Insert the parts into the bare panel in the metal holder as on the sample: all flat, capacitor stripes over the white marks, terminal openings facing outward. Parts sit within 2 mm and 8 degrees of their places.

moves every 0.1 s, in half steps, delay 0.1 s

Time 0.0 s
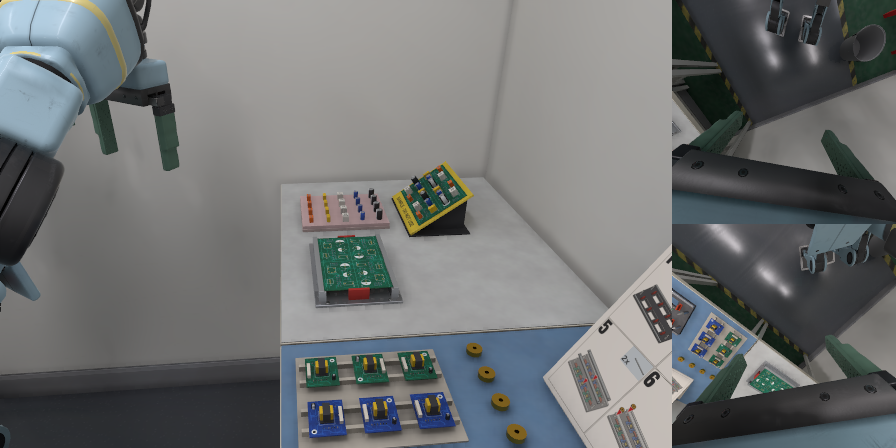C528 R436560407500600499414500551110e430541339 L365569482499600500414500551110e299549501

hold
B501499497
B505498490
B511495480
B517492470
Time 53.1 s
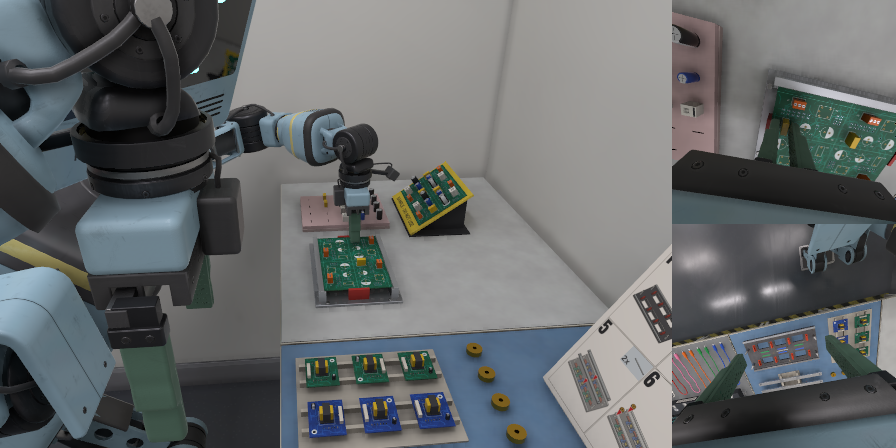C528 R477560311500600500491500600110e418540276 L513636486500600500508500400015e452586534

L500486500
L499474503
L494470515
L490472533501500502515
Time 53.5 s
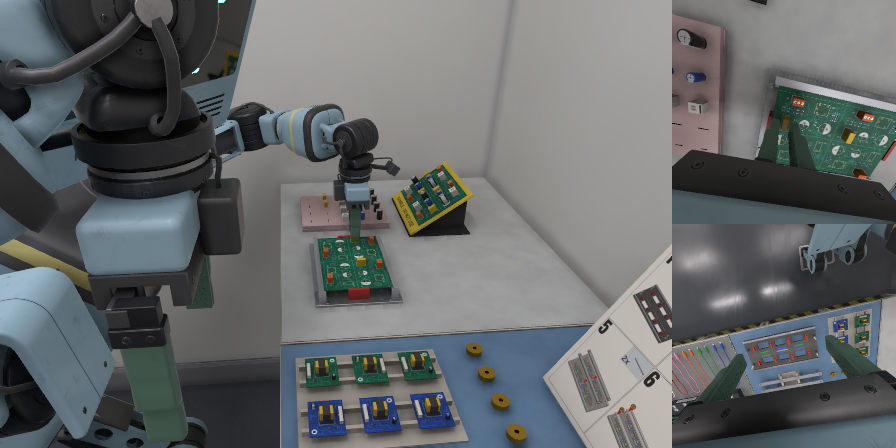C528 R477560311500600500491500600110e418540276 L513633486500600500508500400015e452585534

L480478564
Re501500502 L469486593500500500500e435500537
L461498613
L460506622
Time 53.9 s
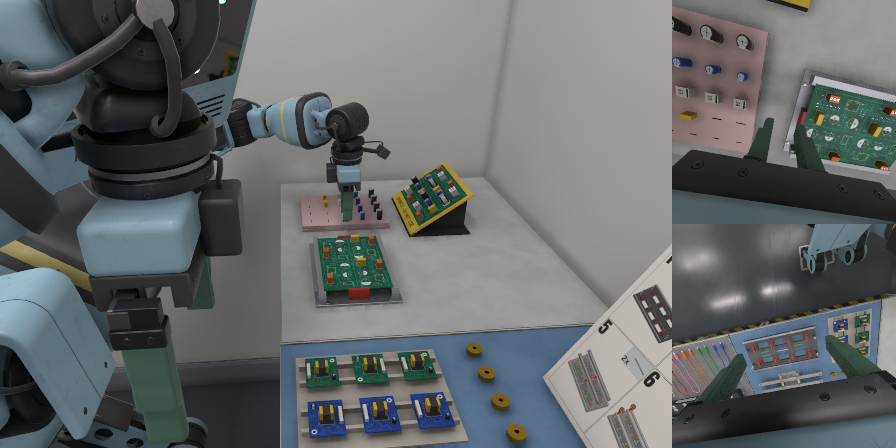C528 R477560310499600500491500600110e418540276 L509628499500600500508500400030e443585539

L460514624
L462522617
L468526598
L475524574
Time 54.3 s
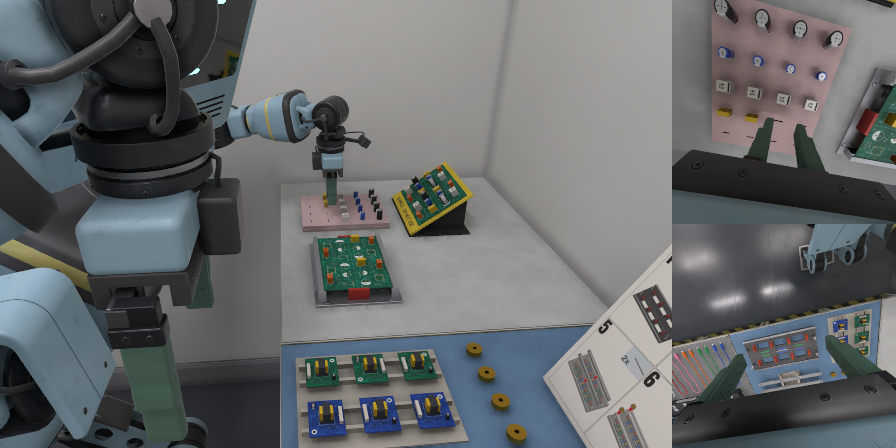C528 R477560311500600500491500600110e418540276 L500631525500600500508500400030e426589545

L485516548
L492510526
L496504512
hold
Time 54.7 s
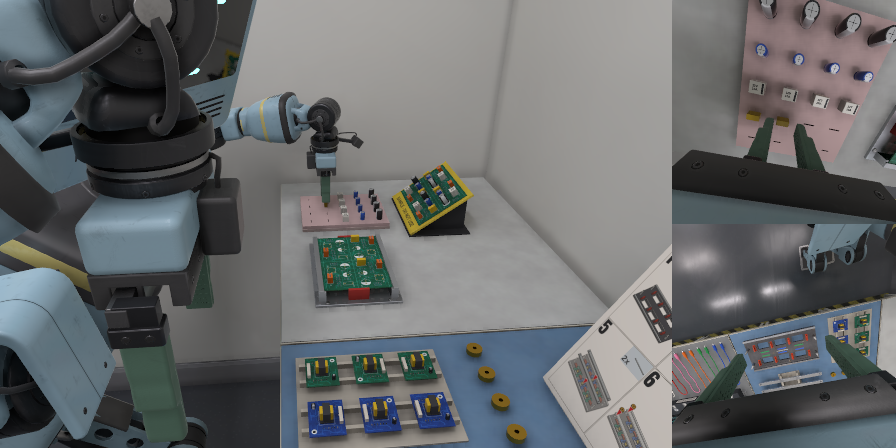C528 R477560311500600500491500600110e418540276 L496635537500600500508500400030e420591547

hold
L502500499
L502502499
L502510499
L502516499500498500500
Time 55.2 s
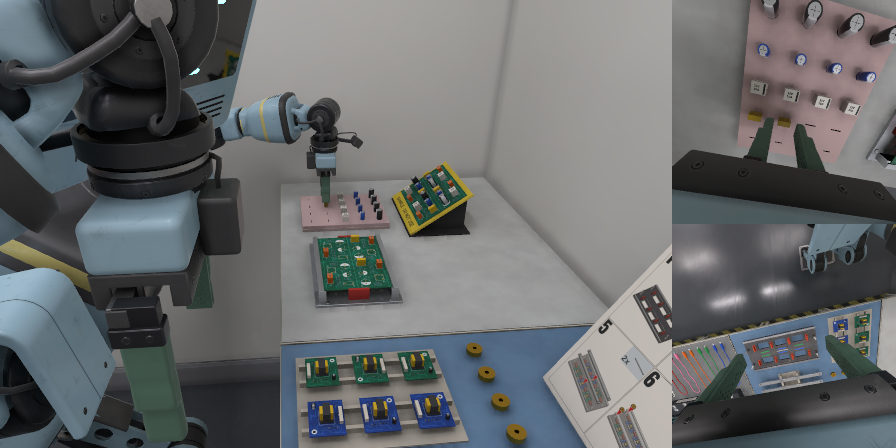C528 R477560311500600500491500600110e418540276 L496635537500600500508500400030e420591547

L500514500
L500510500500500500495
L500508500
hold
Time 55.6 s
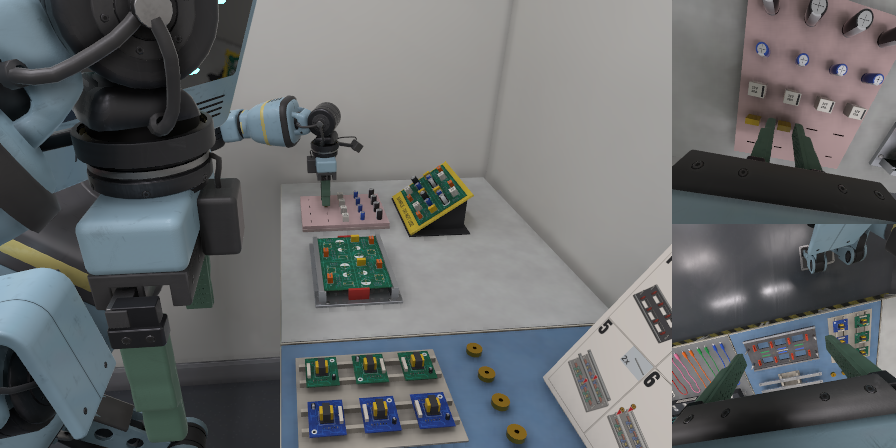C528 R477560311500600500491500600110e418540276 L496638537500600500508500400025e420592547

hold
L500500500500500500485
hold
hold
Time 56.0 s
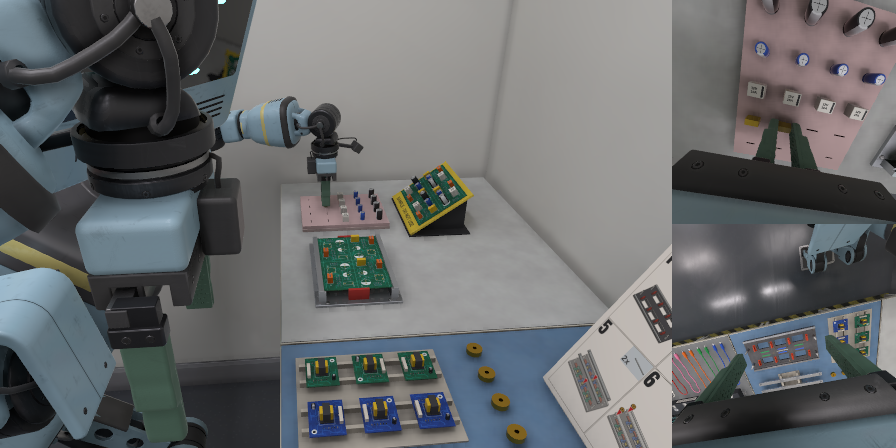C528 R477560311500600500491500600110e418540276 L496638537500600500508500400018e420592547

hold
L499498498
L499488498
L499474498
L502466487500506500500
L505464466500516500500
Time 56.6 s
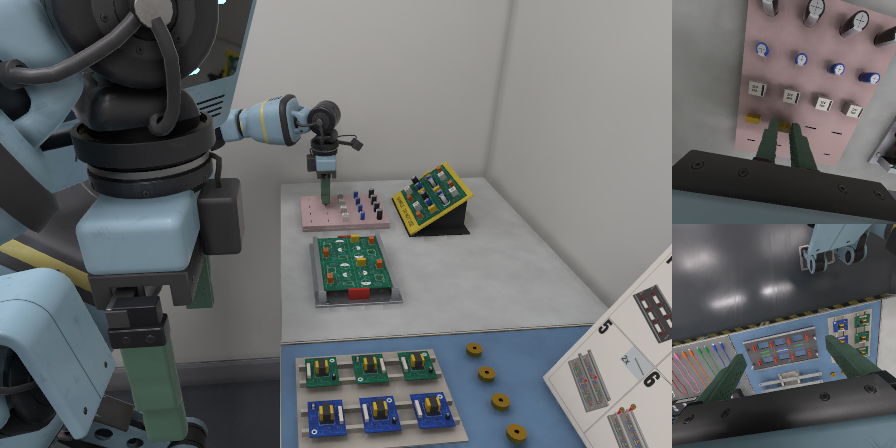C528 R477560311500600500491500600110e418540276 L496636537500600500508500400017e420591547

Re501500502 L509472435500532500500e523484494
L512482407500546500500
L514490387500556500500
L514496376500560500500
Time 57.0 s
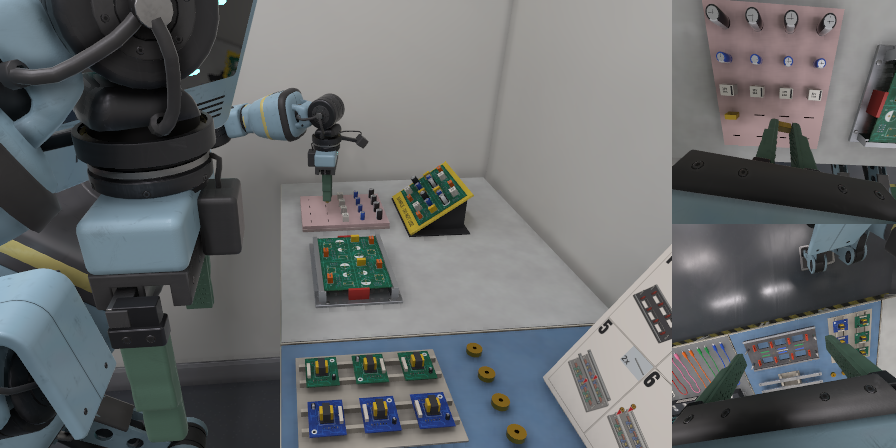C528 R477560311499600500491500600110e418540276 L498630524500600500486500401017e425589546

Re501500502 L516500374500562500500e564484476
L518500373500562500500e572480469
L516500374500562500500e576484463
L516500374500562500500e580486455
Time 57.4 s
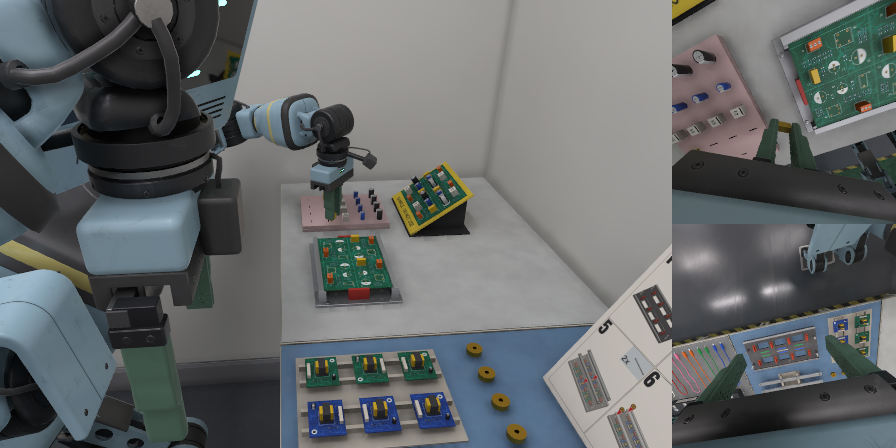C528 R477560311499600500491500600110e418541276 L501629497500600501444500417017e439585541

L516500374498562501500e582488448
L516500374498562501500e581486440
L516502376500560500500
L516506382500558500500
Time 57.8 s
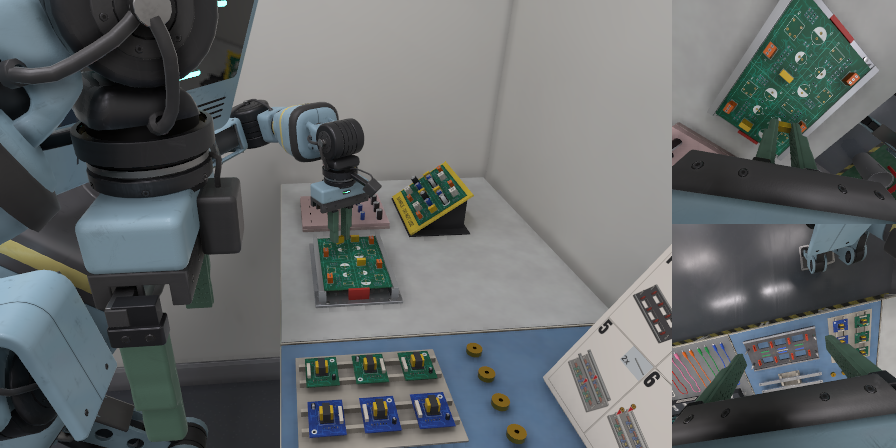C528 R477560311500600500491500600110e418541276 L505629470500600500412500452017e456582529

L513512402500548500500
L511516427499536498500
L507514453497522499500
L503508473498512501500
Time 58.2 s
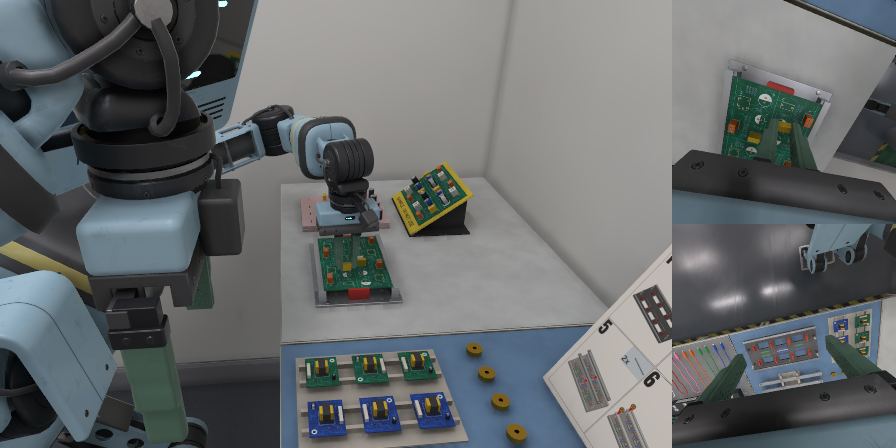C528 R477560310500600500491500600110e418541276 L508631448500600501401500486017e470582516

L501504489500506500500
hold
L500500500
hold
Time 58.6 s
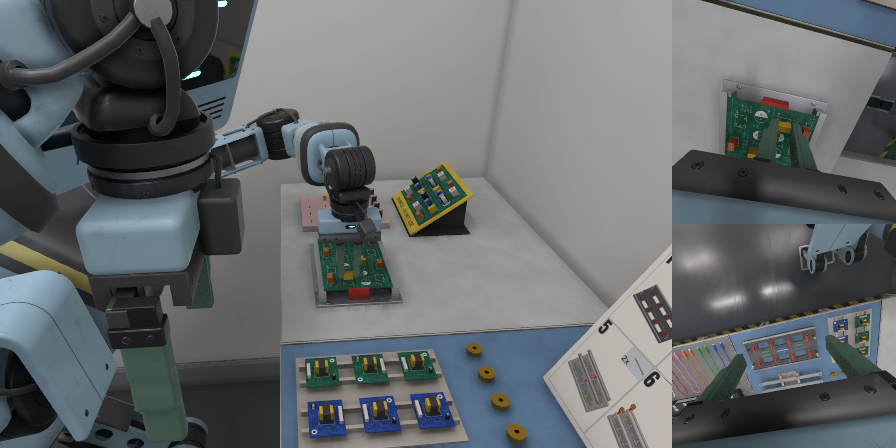C528 R477560311500600500491500600110e418541276 L508633445500600500400500492017e472583513

L500500500
L500504500
L500510500
L500510500
L500508500
L502504499
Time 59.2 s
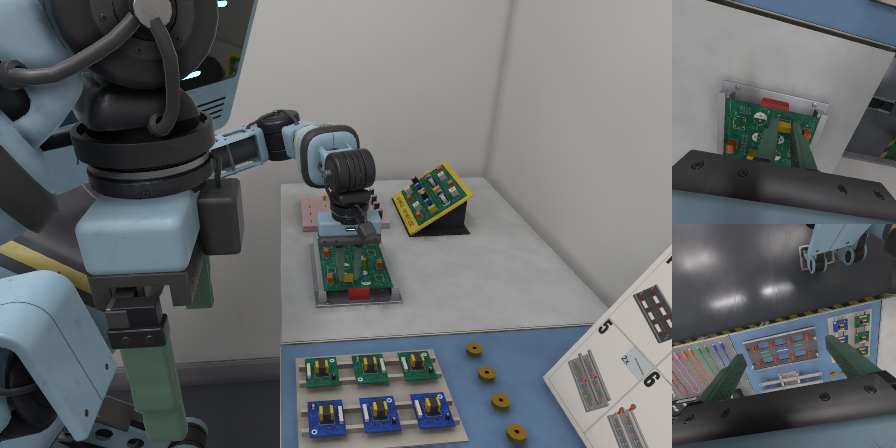C528 R477560311500600500491500600110e418541276 L508634445500600500400500492017e472584513

L504502501
hold
L503500501
L499500503
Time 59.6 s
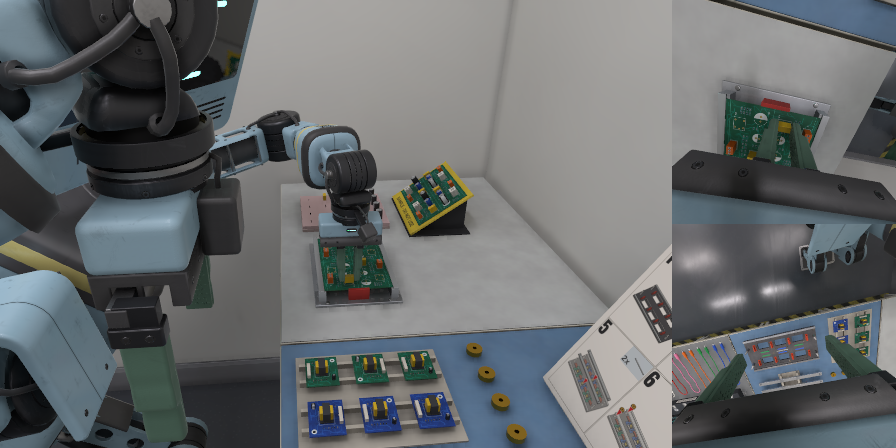C528 R477560311500600500491500600110e418541276 L508635445499600500400499492017e472584513

L496500501
L497504499
L500508500
hold
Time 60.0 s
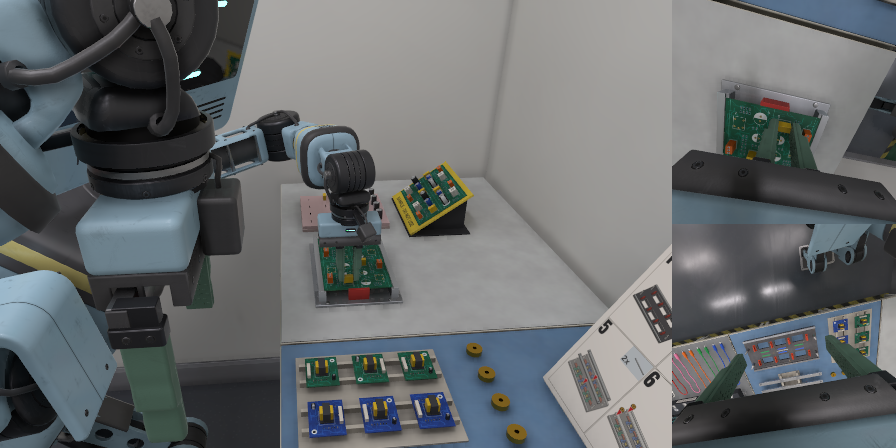C528 R477560311500600500491500600110e418541276 L508635445500600500400500492017e472584513

hold
L500500500500500500514
L500500500500500500507
hold
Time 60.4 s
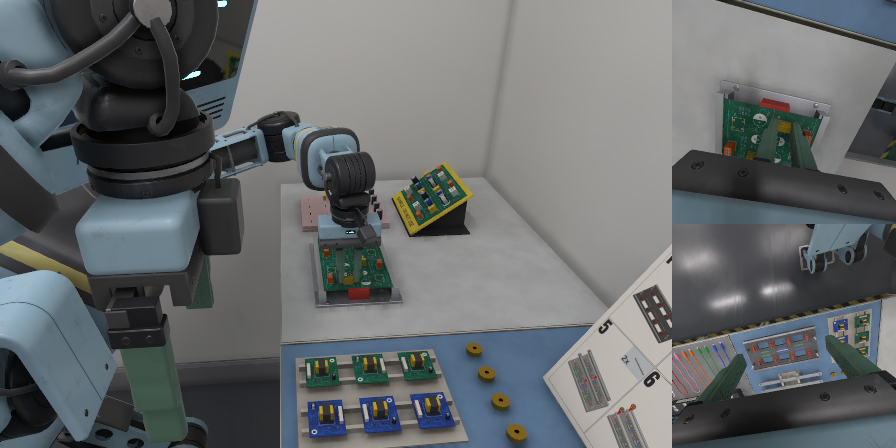C528 R477560311500600500491500600110e418541276 L508635445500600500400500492024e472585513

hold
hold
L500488500
L501474502e496482501
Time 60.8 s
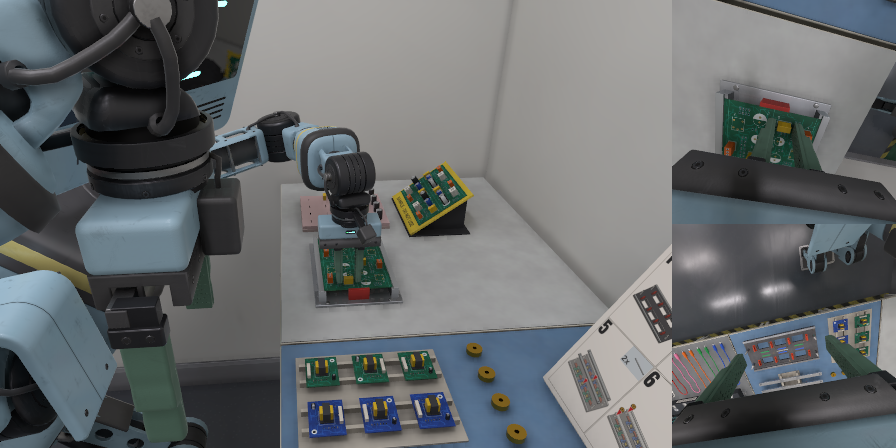C528 R477560311500600500491500600110e418541276 L508635445500600500400500492024e472585513

L498466513e490476508
L494468532500500500495
L492474562
L489484591
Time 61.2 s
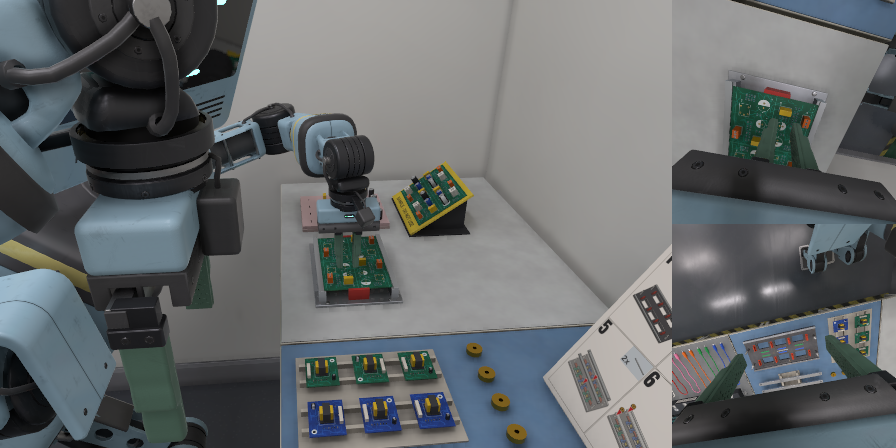C528 R477560310500600500491500600110e418540276 L507628450500600500400500492019e470581515

L485494611
L484498620
L485500622
L485500622e420512557
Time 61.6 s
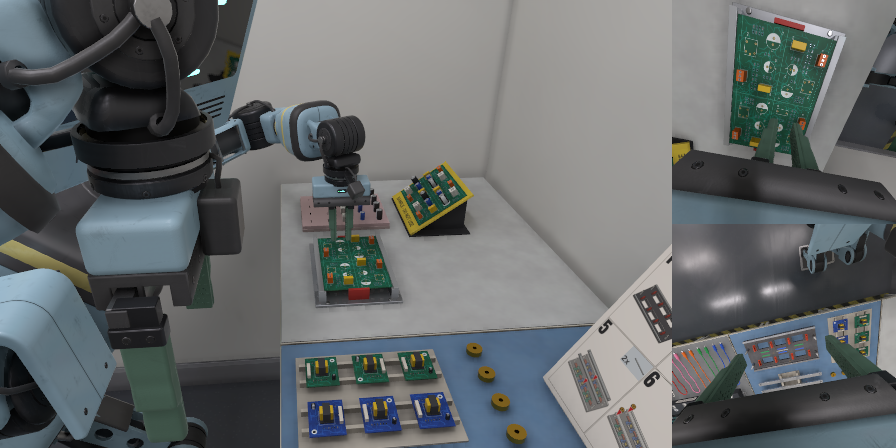C528 R477560311500600500491500600110e418540276 L504627474500600500400500492019e456583530

L486502624e420510551
L486500624e423512539
L483500622e429514533
L485500622e433514527
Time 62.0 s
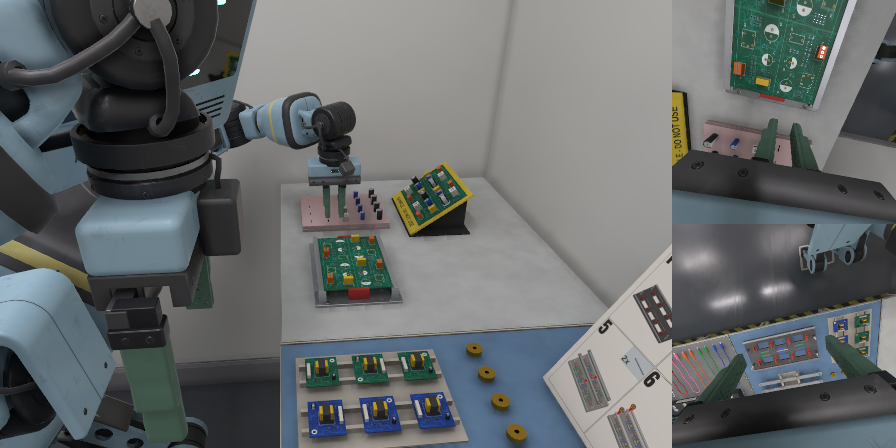C528 R477560311500600500491500600110e418540276 L501627500500600500400500492019e439586541

L486504624e440512521
L486510624e445512517
L484518620e451512513
L486526613
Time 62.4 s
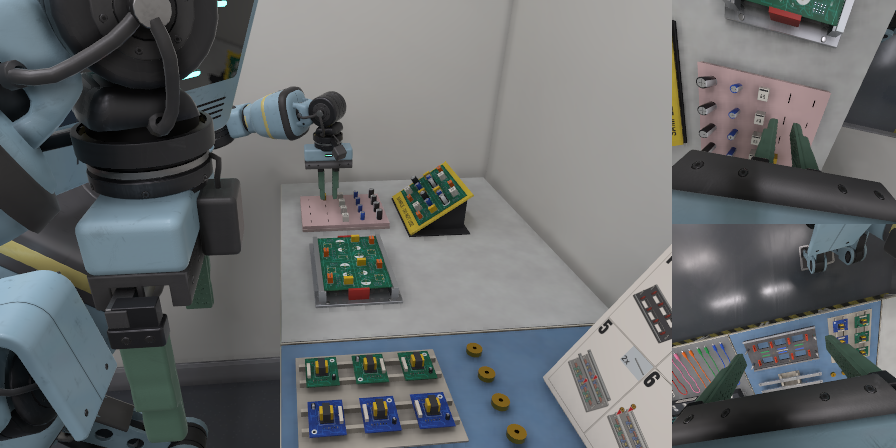C528 R477560311500600500491500600110e418541276 L498629527500600500400500492019e426589546

L488528595
L491524573
L495518546
L498510526
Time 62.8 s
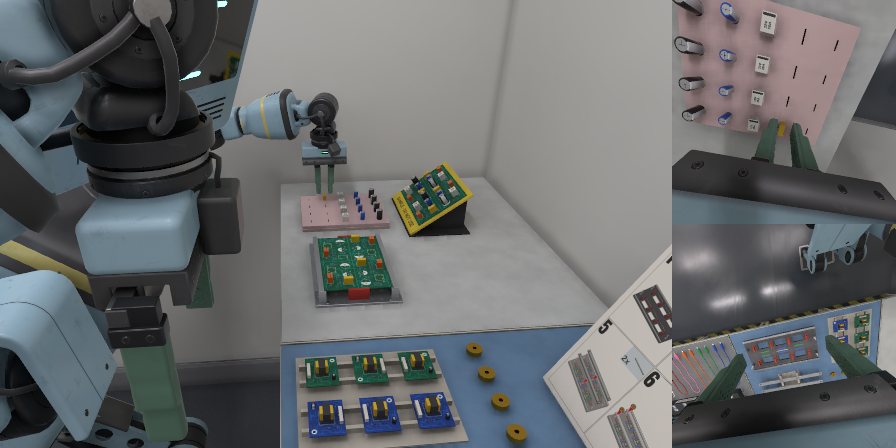C528 R477560311500600500491500600110e418541276 L495634545500600500400500492019e419591547

L499504511
hold
hold
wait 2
L500508500
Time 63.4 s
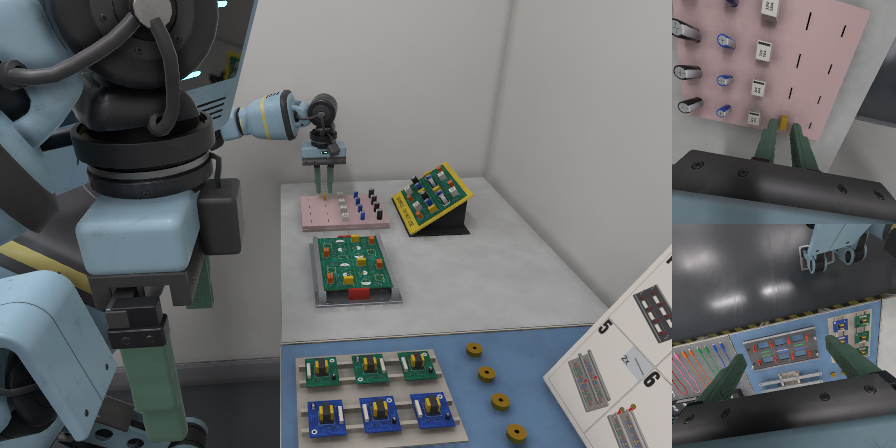C528 R477560311500600500491500600110e418541276 L495635548500600500400500492019e419592547

L500516500
L500518500
L502512499500500500495
L500506500
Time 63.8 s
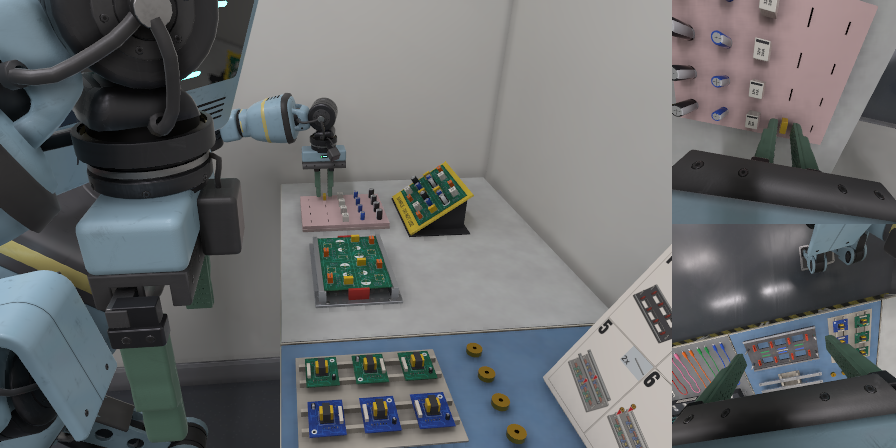C528 R477560311500600500491500600110e418541276 L495638548500600500400500492019e419592547

L500504500
hold
L500500500500500500486
hold
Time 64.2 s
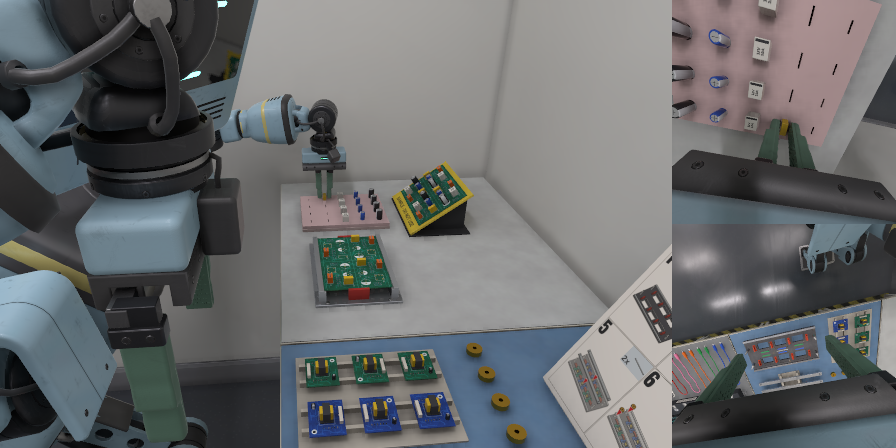C528 R477560311500600500491500600110e418541276 L495638548500600500400500492009e419593547

hold
L500500500
L500498500
L500488500
L501476497500498500500
L501466485500490500500
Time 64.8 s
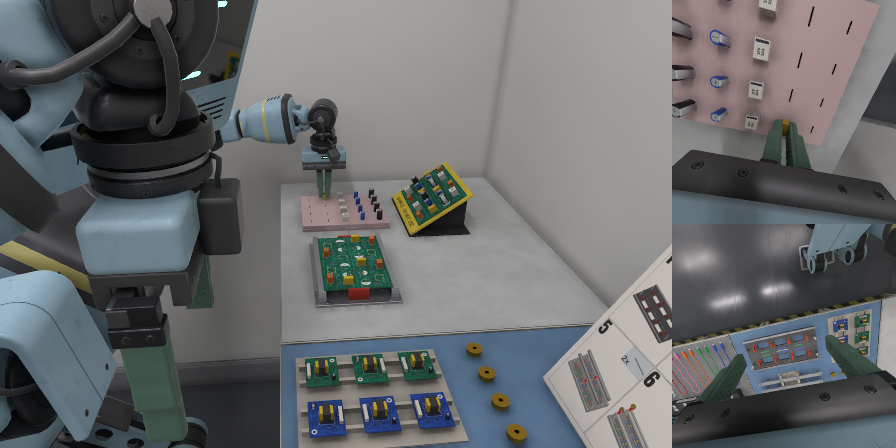C528 R477560311500600500491500600110e418541276 L495637548500600500400500492008e419592547

L503464467500480500500
L509470435500464500500
L512480407498448501500
L516492387498436501500e533488493
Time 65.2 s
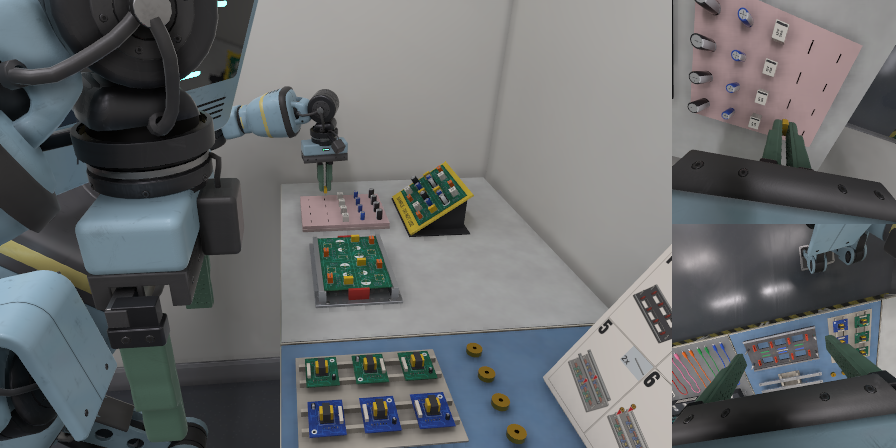C528 R477560311500600500491500600110e418541276 L496630540500600500403500477008e421591547

L517498378498430501500e543486489
L518500373500428500500e552488486
L518500373498426501500e559488482
L518498373498426501500e565486475
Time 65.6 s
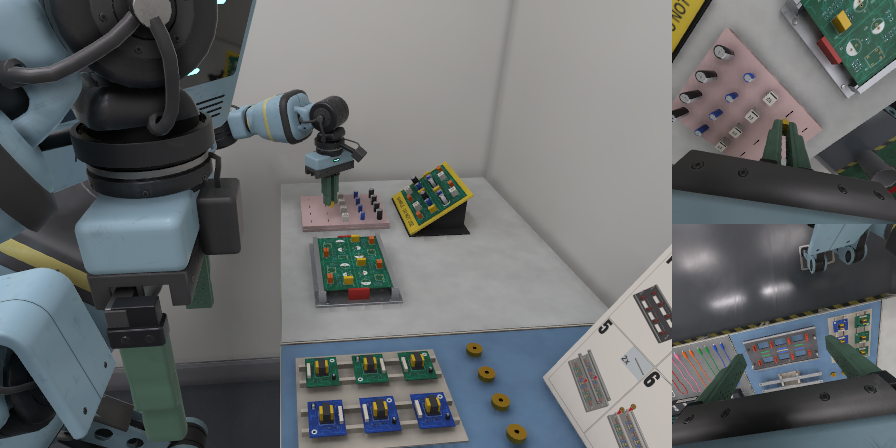C528 R477560311500600500491500600110e418540276 L500629515500600501426500433008e430589544

L516500374498426501500e572484469
L516504376498428501500e576486463
L516506382500430500500e574486457
L514512400500442500500e564490459
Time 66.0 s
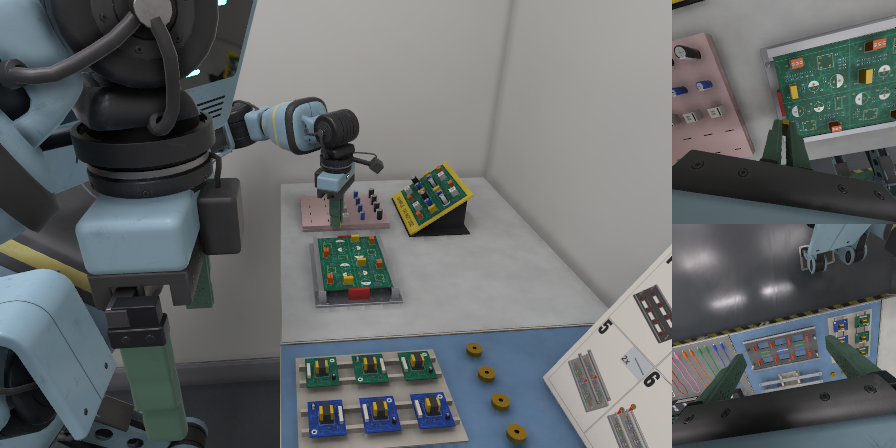C528 R477560311500600500491500600110e418540276 L503629487500600500471500404008e445585537

L510514425497456499500e546492467
L507514453497470499500
L504508475500482500500
L501504489
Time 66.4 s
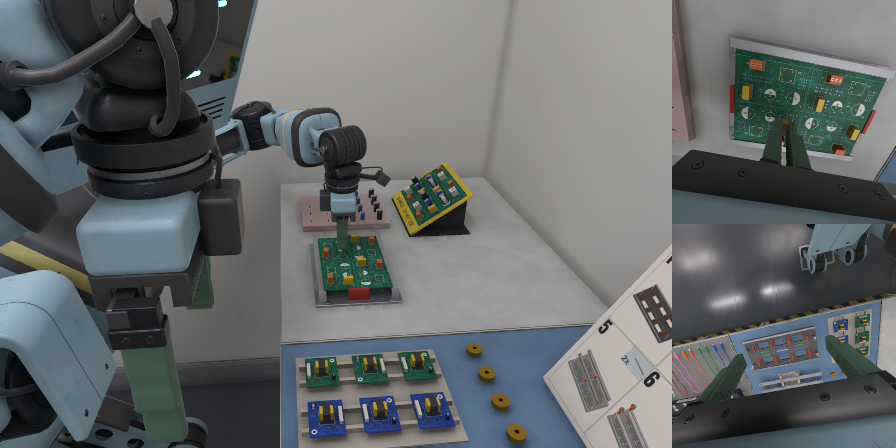C528 R477560310499600500491500600110e418541276 L505632471500600500503500400008e456584530

hold
L500500500
hold
hold
L500504500
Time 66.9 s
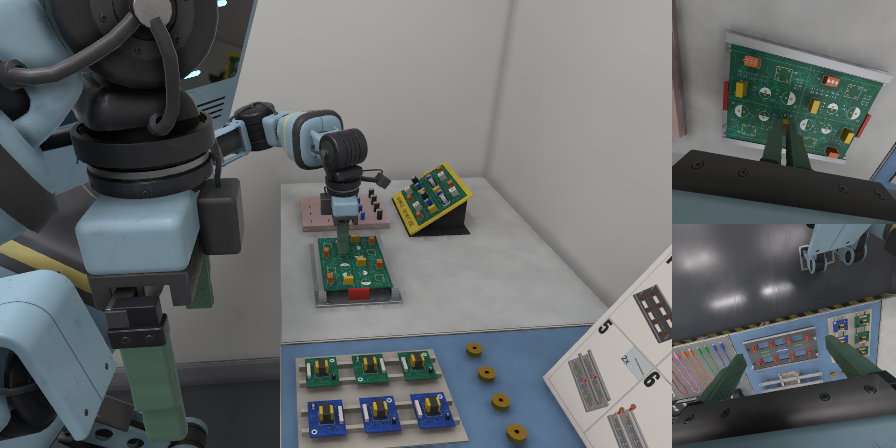C528 R477560311500600500491500600110e418541276 L506633469500600500508500400008e457584529

L503510501
L501510502
L500508500
L503504501
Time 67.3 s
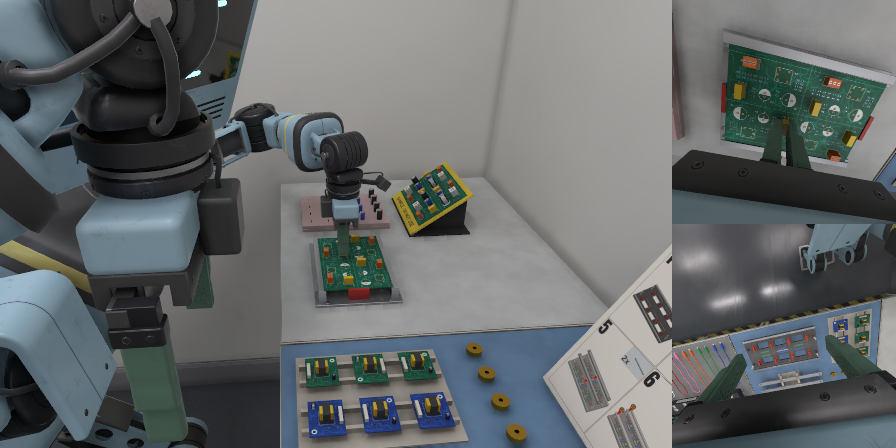C528 R477560311500600500491500600110e418541276 L506634469500600500508500400008e457584529

L505502502
L503500503
L501498504499500498500
L499498503
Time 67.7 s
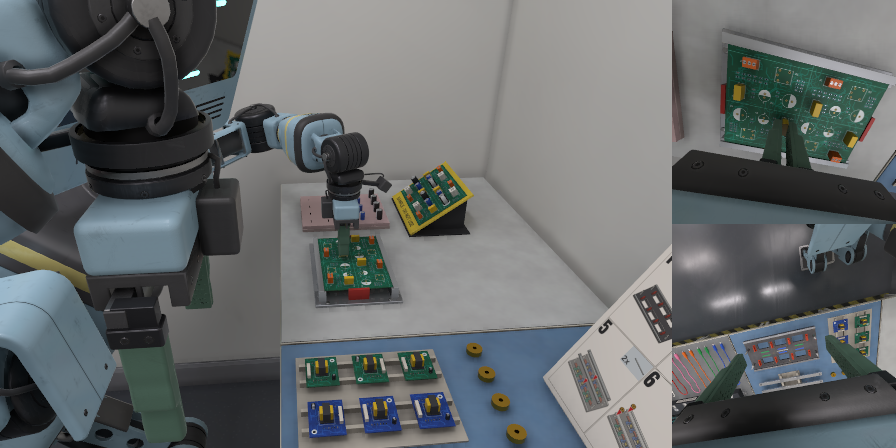C528 R477560310500600500491500600110e418541276 L506635469499600500508500400008e458585529

L497500499
L499504498
L500508500
hold
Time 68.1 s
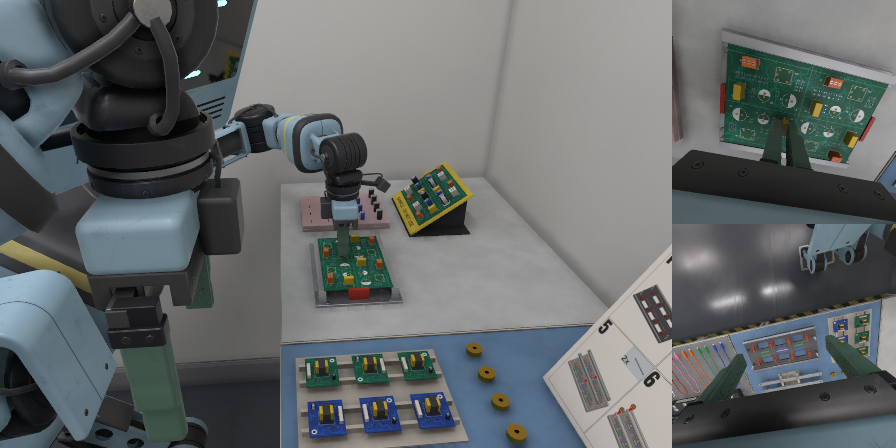C528 R477560311500600500491500600110e418541276 L506635469500600500508500400008e457585529

hold
hold
L500500500500500500514
L500500500500500500507
hold
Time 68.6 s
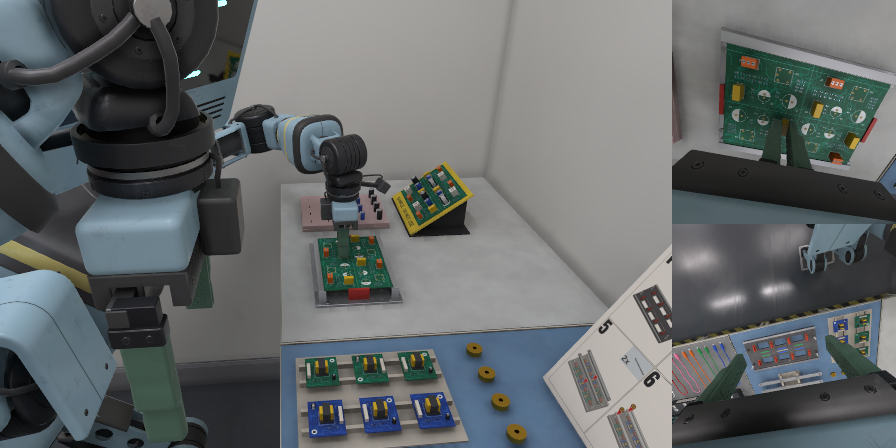C528 R477560311500600500491500600110e418541276 L506636469500600500508500400016e457585529

hold
L500494500
L500482500
L501470508
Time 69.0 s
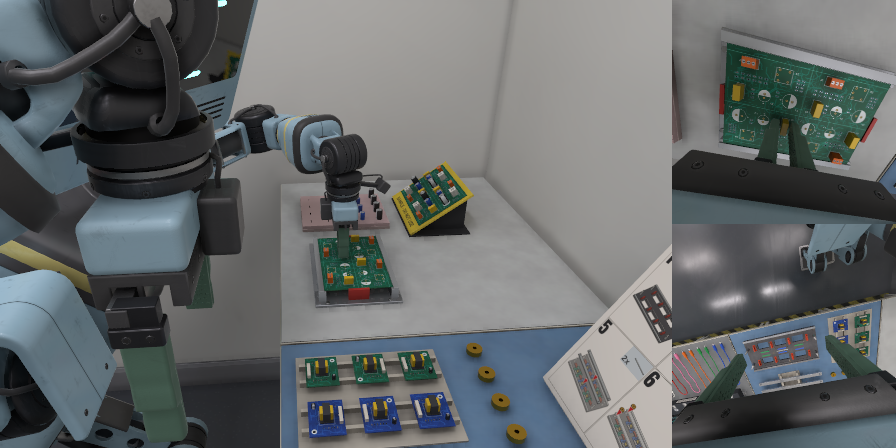C528 R477560311500600500491500600110e418541276 L506635469500600500508500400015e457585529

L501462521
L502466544500500500516
L505476575
L506490597
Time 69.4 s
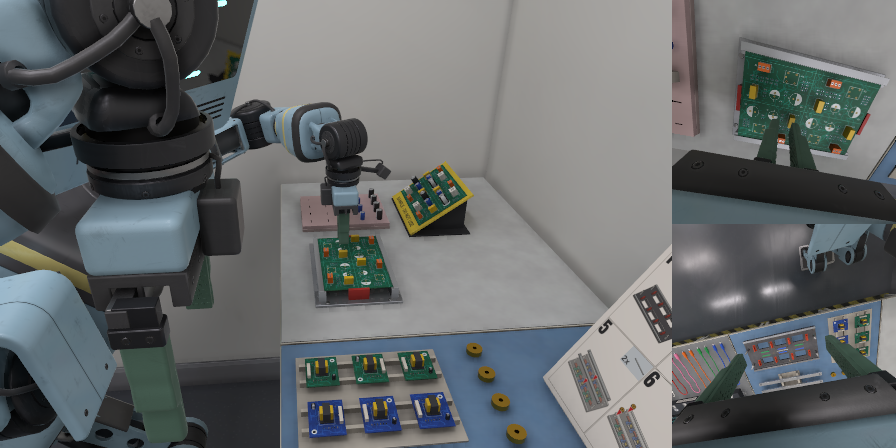C528 R477560310500600500491500600110e418541276 L506629472500600500508500400016e454583531

L505502613e443510537
L506514614e445508532
L506524614
L506530602
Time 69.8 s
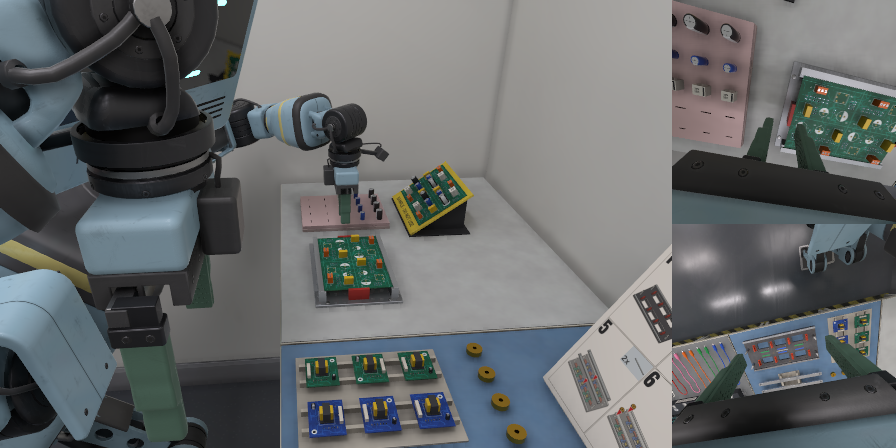C528 R477560311500600500491500600110e418541276 L507628497500600500508500400031e443585538

L505528581
L503522556
L501514534
L501506516
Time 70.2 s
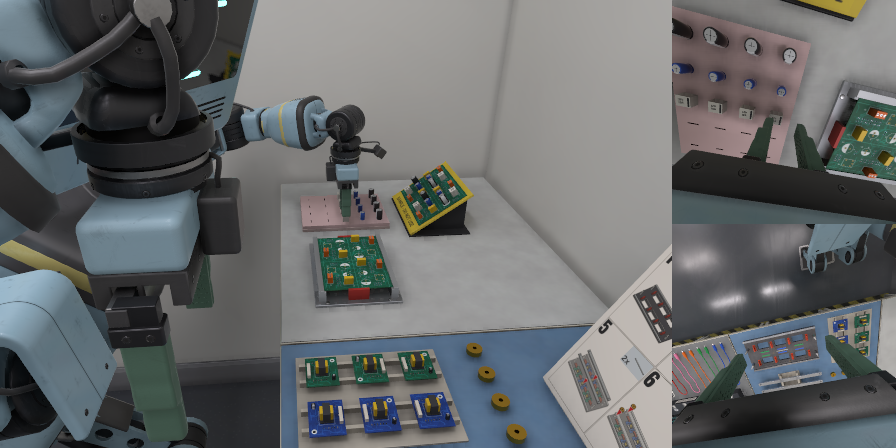C528 R477560311500600500491500600110e418541276 L508634515500600500508500400031e436588542

L502502506
hold
L500500500
hold
L500504500
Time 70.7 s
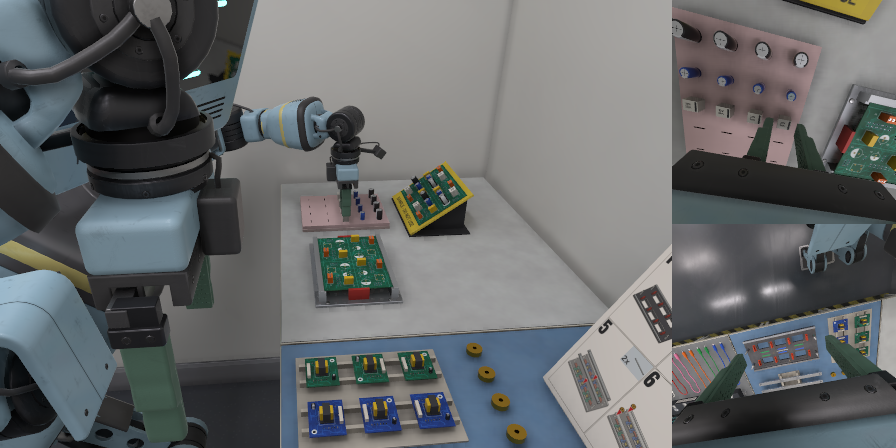C528 R477560311500600500491500600110e418541276 L508635517500600500508500400031e436589542

L500514500
L500518500
L500516500
L499510498500500500495
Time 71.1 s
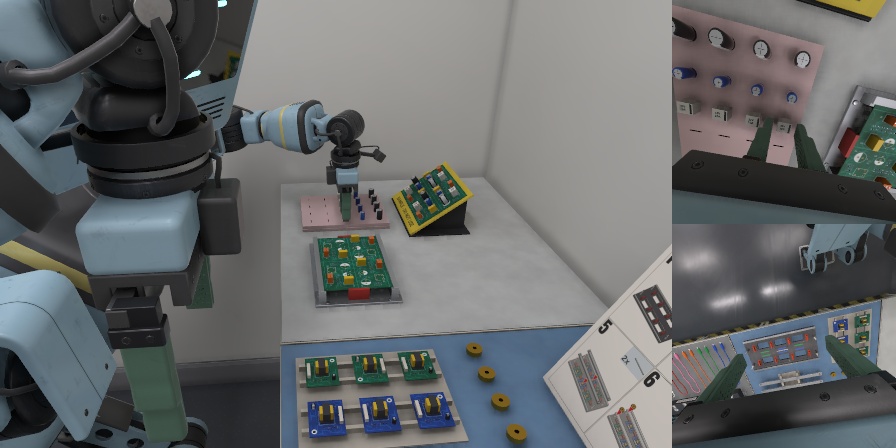C528 R477560311500600500491500600110e418541276 L509637517500600500508500400031e436590542

hold
L500502500
hold
L500500500500500500484
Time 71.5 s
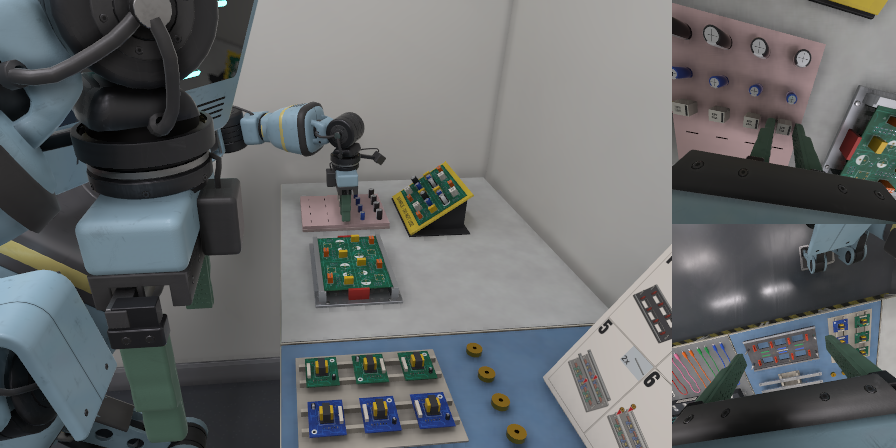C528 R477560311500600500491500600110e418541276 L508638517500600500508500400026e436590542

L500500500
hold
hold
L500492500
L500480500
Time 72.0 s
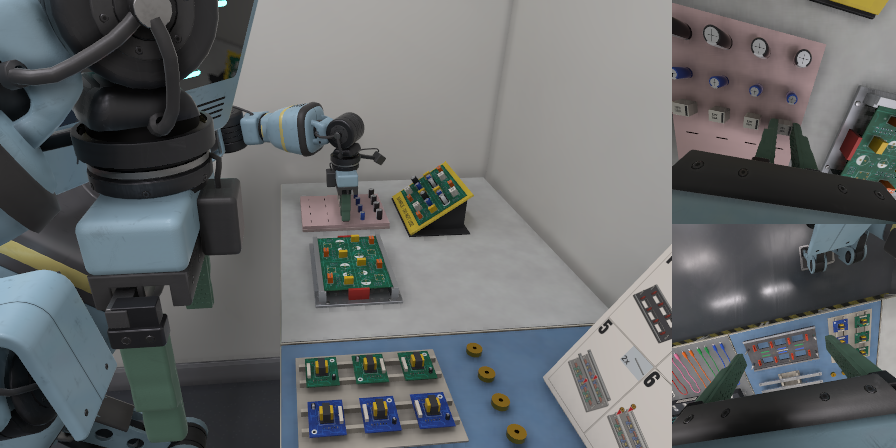C528 R477560311500600500491500600110e418541276 L508638517500600500508500400018e436590542

L501468496500504500500
L502462489500514500500
L504464475500532500500
L508470461500554500500e524484490
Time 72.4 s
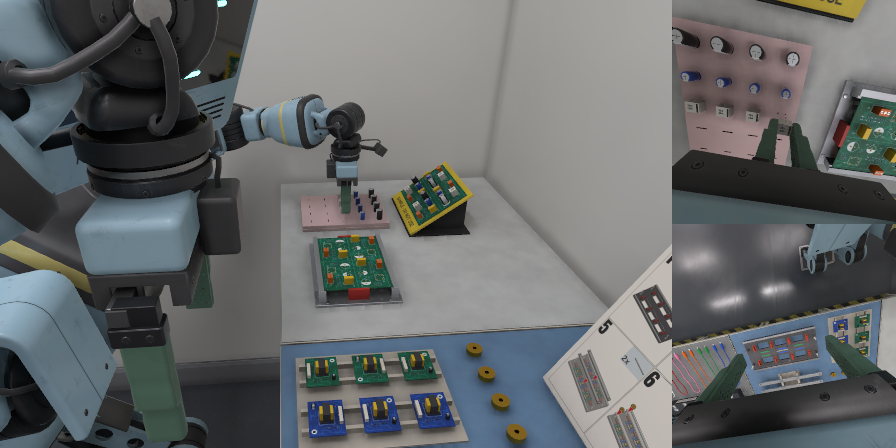C528 R477560311500600500491500600110e418541276 L509631515500600500500500400018e436588542

L511480447500570500500e531486487
L515488440502580499500e533488480
L516496435502584499500e538492481
L514498436500586500500e537494479
